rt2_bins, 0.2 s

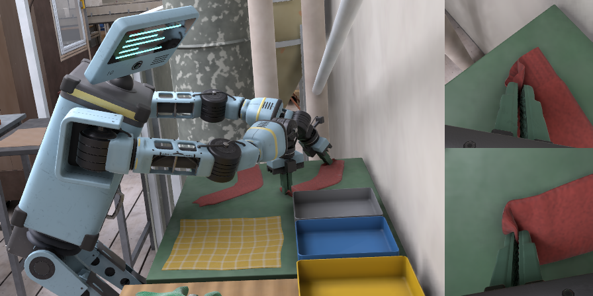R 599 29 14, 0 1 -100, 95 31 0, 3. L 792 254 17, 52 28 -81, 47 -88 0, 5. Base. Camera 321 -1675 720, 5 95 -30, 99 -8 -9

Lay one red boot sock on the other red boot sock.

0 127 129 134 128 129 128 248 126 127 134 128 128 128 255 128 128 128
